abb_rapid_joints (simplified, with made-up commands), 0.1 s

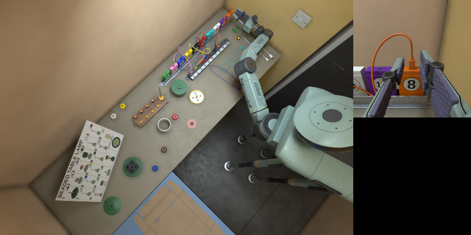R joints 38 101 118 70 -22 -85 68, 696 -645 138, 96 -26 -5, -26 -97 0, 27. Torso joints 606. Base. Camera 563 445 1440, 10 -21 -97, -87 -49 1
MoveAbsJ [37.7,100.6,118.3,69.7,-22.3,-84.8,68.1], v10, fine, tool0;
g_MoveTo 26.8;
Set_torso [606.3];
Set_base [0.0,0.0,0.0];

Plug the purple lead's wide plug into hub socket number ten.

MoveAbsJ [35.6,104.3,112.4,78.4,-31.3,-89.5,70.0], v400, fine, tool0;
g_MoveTo 27.9;
Set_base [-0.1,0.1,0.0];
